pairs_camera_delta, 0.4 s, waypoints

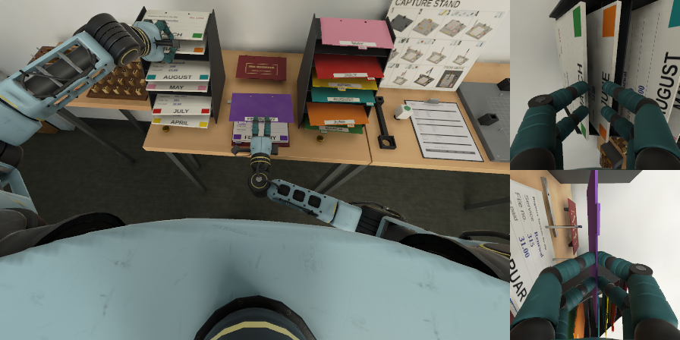R 21 -163 601, 3 -93 38, 0 -38 -93, 0, tips 19 -5 129, 19 7 130, -19 7 131, -19 -5 129. L -273 -387 549, 6 -57 82, -4 82 57, 16, tips 19 16 131, 19 -16 131, -19 -16 131, -19 16 131. Base. Head 4 67. Camera 615, 0 -39 -92

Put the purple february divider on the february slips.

R: position x=+0 y=+3 z=+5 rotation rx=+0.9 ry=-0.1 rz=-0.5 thumb thumb_x=+0 thumb_y=+12 thumb_z=-6 index index_x=+0 index_y=-26 index_z=-18 middle middle_x=+0 middle_y=-27 middle_z=-17 ring ring_x=+0 ring_y=+19 ring_z=-11 | L: position x=+0 y=+0 z=+0 index index_x=+0 index_y=+0 index_z=+0 middle middle_x=+0 middle_y=+0 middle_z=+0 ring ring_x=+0 ring_y=+0 ring_z=+0 | base forward=+0 left=+0 turn_left=+0.0
